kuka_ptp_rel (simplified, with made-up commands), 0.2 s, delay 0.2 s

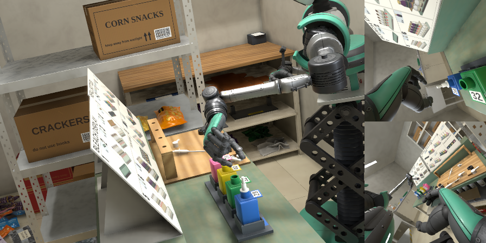R joints -27 12 -2 139 95 -79 15, 197 -5 183, -59 80 -1, 81 59 -1, 51, tips 15 14 124, 24 80 126, 6 80 125, -10 40 66, -21 39 60. L joints 110 103 -110 98 22 -102 34, 238 735 202, -75 40 -53, -46 -89 -3, 21, tips 15 -22 124, 15 -72 125, 7 -43 74, -10 -40 66, -22 -39 60. Torso joints 254. Base. Camera -65 1720 707, 38 -86 -34, -93 -34 -17

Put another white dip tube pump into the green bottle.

R: PTP_REL {A1 -0.10, A2 0.00, A3 -0.03, A4 0.09, A5 -0.05, A6 0.02, A7 -0.04}
R: GRIP(51.0)
L: PTP_REL {A1 -0.47, A2 -5.58, A3 -0.30, A4 -0.36, A5 7.80, A6 -2.49, A7 10.73}
L: GRIP(21.1)
